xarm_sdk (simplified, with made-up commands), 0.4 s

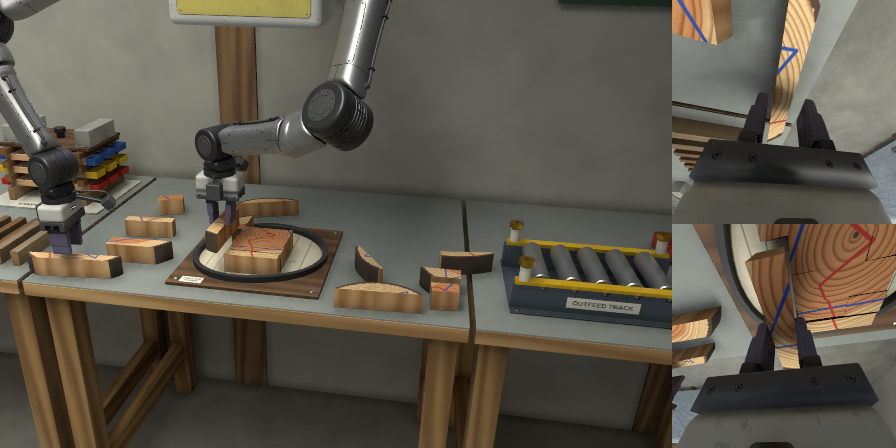R -53 79 918, 0 0 -100, -1 -100 0, 28. L -166 394 876, 0 -1 -100, -100 -8 0, 38. Base. Camera -1248 -352 1454, 91 13 -40, 15 -99 2
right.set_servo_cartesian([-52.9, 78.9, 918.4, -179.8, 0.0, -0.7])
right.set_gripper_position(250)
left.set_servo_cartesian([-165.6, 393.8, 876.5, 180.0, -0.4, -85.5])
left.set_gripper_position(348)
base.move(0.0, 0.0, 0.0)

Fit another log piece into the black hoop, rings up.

right.set_servo_cartesian([-52.4, 78.5, 897.6, -179.8, 0.0, -0.6])
right.set_gripper_position(175)
left.set_servo_cartesian([-164.9, 391.4, 867.8, 179.9, -0.4, -85.0])
